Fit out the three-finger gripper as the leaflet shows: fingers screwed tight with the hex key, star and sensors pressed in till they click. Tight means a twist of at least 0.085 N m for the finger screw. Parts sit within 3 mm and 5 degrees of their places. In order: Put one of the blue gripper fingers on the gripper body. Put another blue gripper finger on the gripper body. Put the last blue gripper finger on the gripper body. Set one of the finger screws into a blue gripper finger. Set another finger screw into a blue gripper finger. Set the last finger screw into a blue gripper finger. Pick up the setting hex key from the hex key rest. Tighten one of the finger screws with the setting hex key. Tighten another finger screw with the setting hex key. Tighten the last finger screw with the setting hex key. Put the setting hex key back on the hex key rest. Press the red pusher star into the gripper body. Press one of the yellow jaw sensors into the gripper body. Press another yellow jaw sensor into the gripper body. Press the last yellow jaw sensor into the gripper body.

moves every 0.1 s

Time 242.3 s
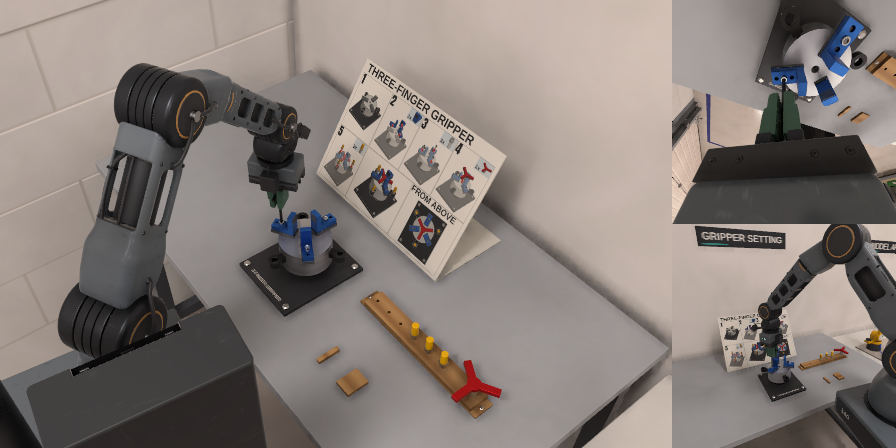C546 R472747507500600499595500470005e442645448

hold
R500501501500497500500
R500498501500494500500
R500487501500495500500
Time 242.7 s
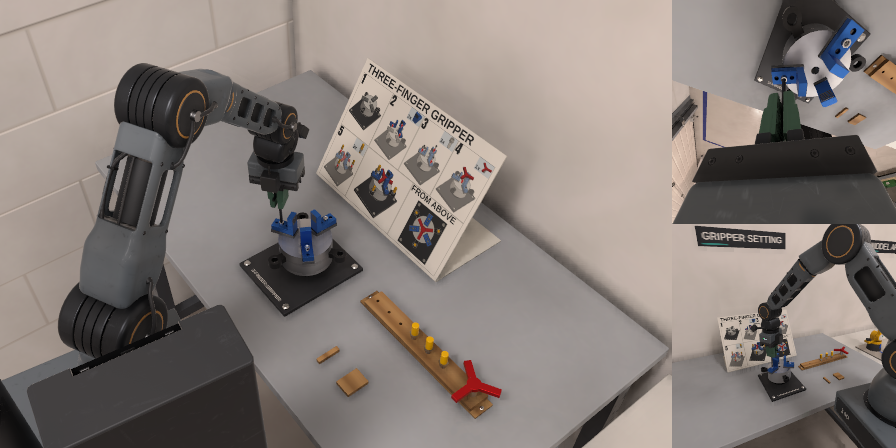C546 R472746507500600499597500474005e442645448

R501474500500495500500
R504470495500487500500
R508474491500476500500
R510484488500464500500
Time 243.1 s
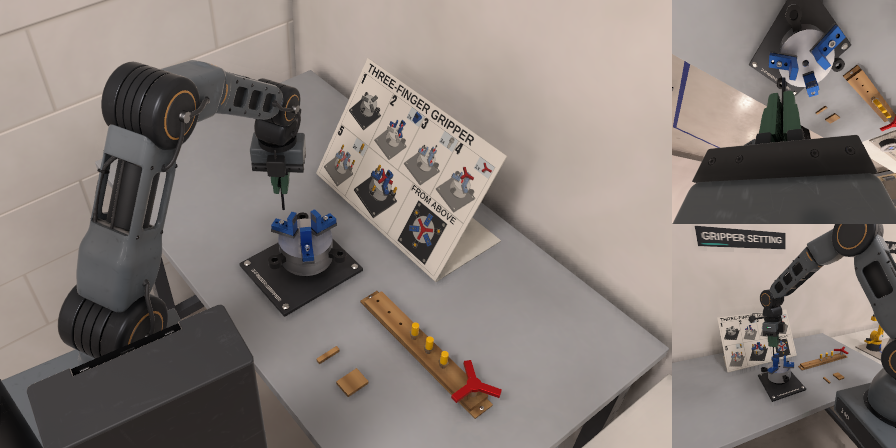C546 R474735505500600499600500494005e440641442

R510494486500455500500
R511500485500451500500
R512501485500450500500
R512501484500450499500
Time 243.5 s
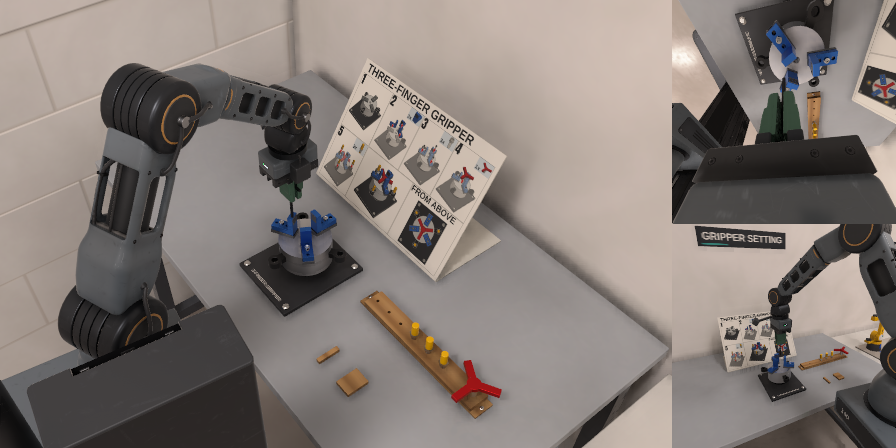C546 R480734498499600500574501568005e441639438

R512502484500450499500
R511503485500450500500
R511505486500451500500
R509508488499459500500
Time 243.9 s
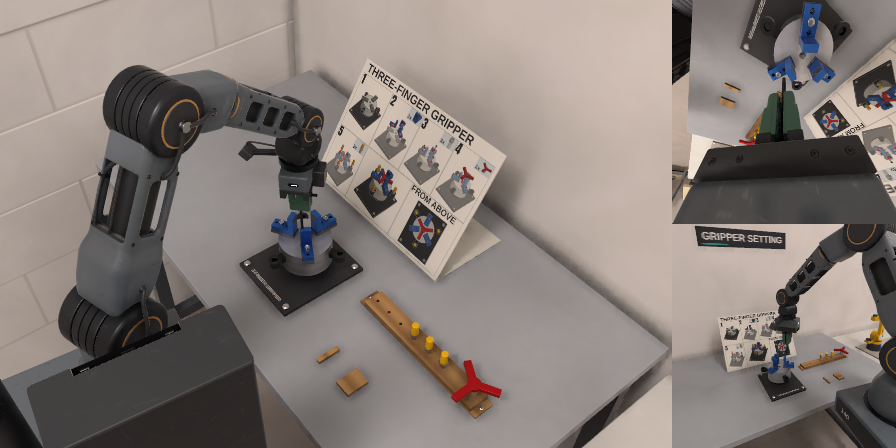C546 R484736491499600500510500600005e443638436

R507512490499469499500
R504518494500483499500
R502521497
R501514498
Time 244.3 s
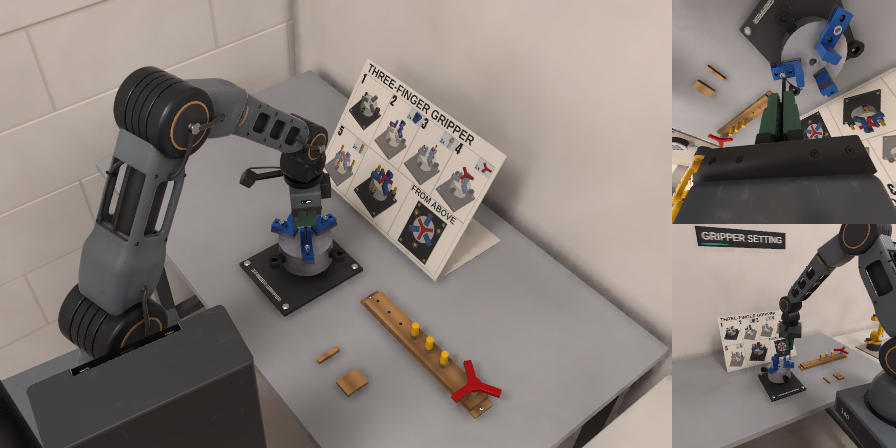C546 R486744489500600499488501599005e445640437

hold
R500500500500500500500
hold
hold
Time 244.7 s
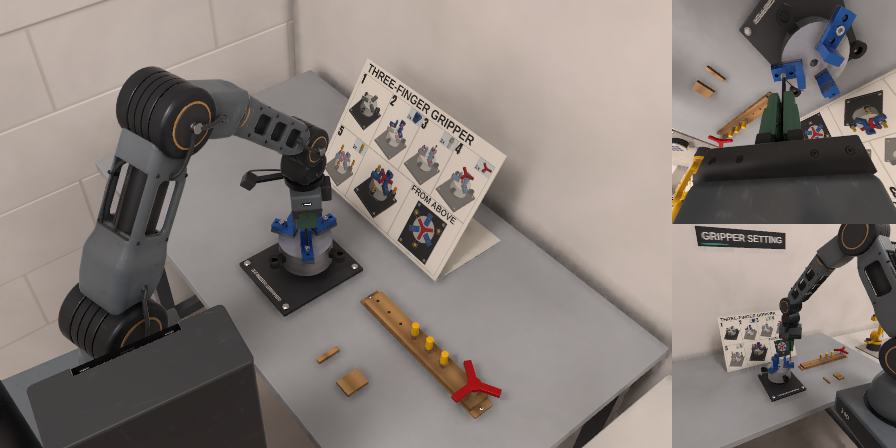C546 R486744489500600499488501599005e446640438

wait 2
R499501500
R499503500
R499505500
R500505500
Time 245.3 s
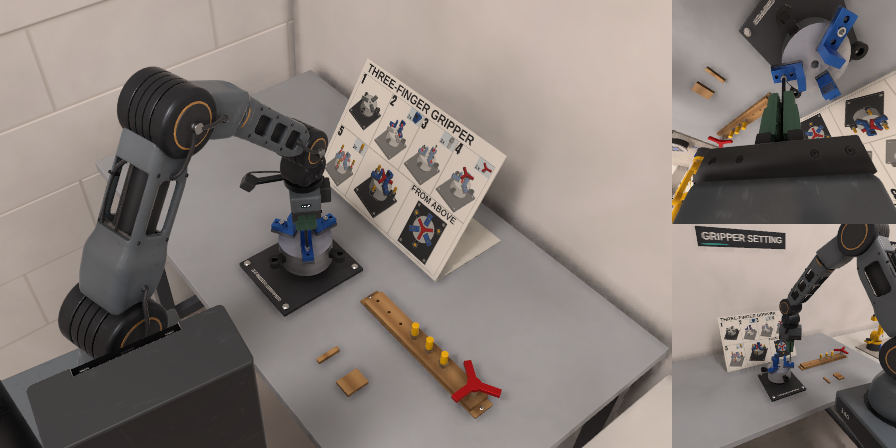C546 R486745489500600499489501599005e446641438

hold
R500500500
hold
hold
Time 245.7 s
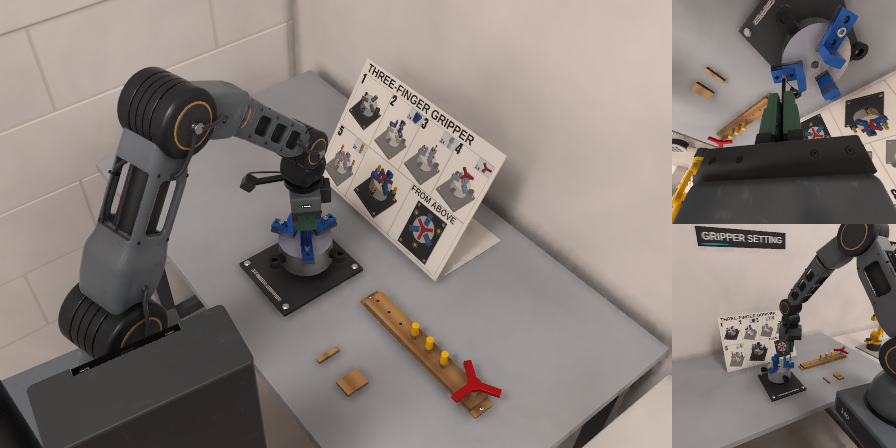C546 R486745489500600499488501599005e446641438

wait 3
R499499500
hold
R500499500
R500499500500501501500
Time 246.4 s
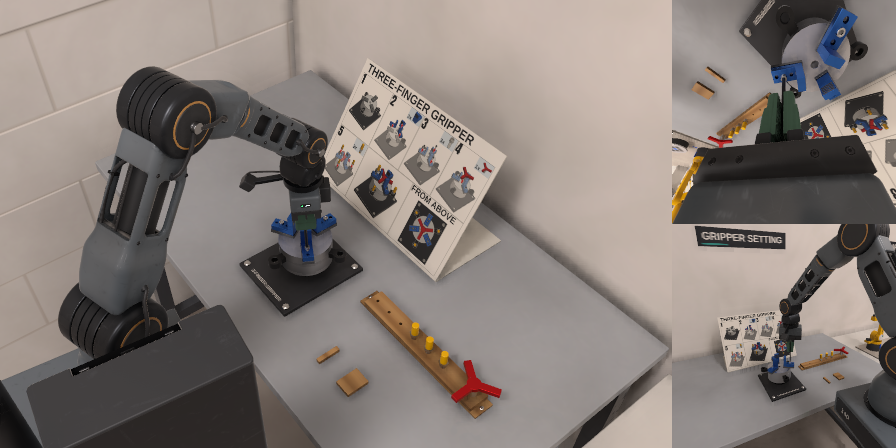C546 R486745489500600499489501599005e446641438

R500500500500508501500
R500500500500515500500
R500500500500512500500
hold
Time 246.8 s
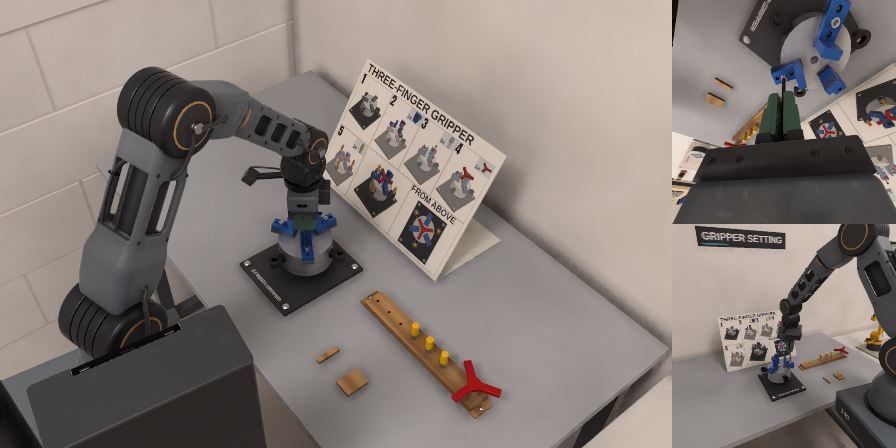C546 R486745489499600499503501600005e446641438

R500502500
R500503501
hold
hold
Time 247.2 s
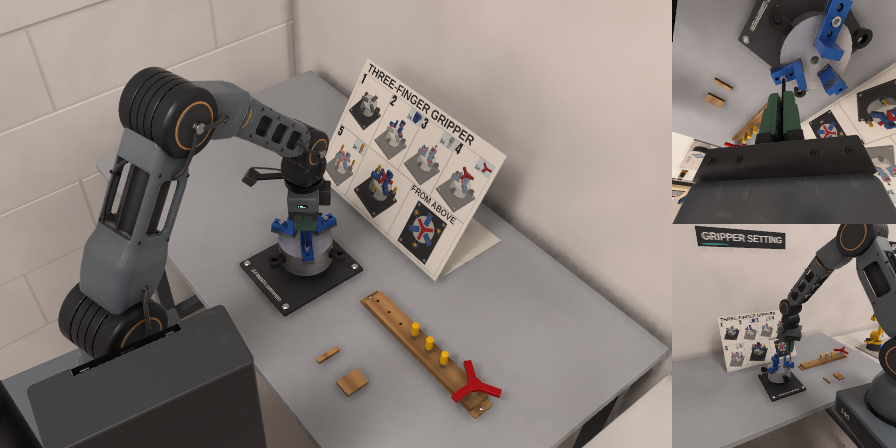C546 R486746489500600499504501600005e446641439

hold
R499499500
R499497500
hold
R499499500500497500500
R500500500500483500500
